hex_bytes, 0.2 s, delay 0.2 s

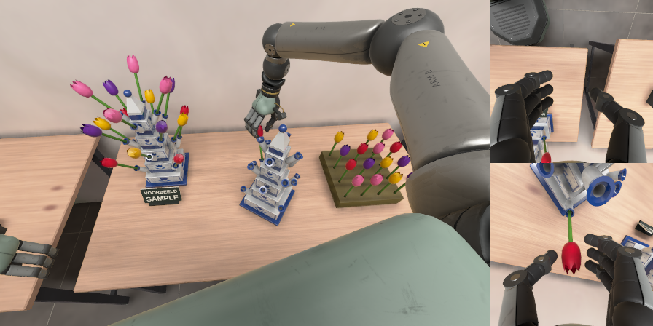R 59 576 542, -13 98 -15, -84 -19 -51, 44, tips 0 -31 145, 23 28 146, 0 31 147, -23 28 146. L -500 548 87, -1 100 0, -100 -1 -3, 55, tips 0 38 145, 23 -36 147, 0 -36 147, -23 -36 147. Base. Head -19 55. Camera 823, 0 82 57, 100 0 0

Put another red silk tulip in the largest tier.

7D1807792800800800A6B8008008008008008008008008008008008008008008008008008008DE800800800800800800800800800800800800800800800800800
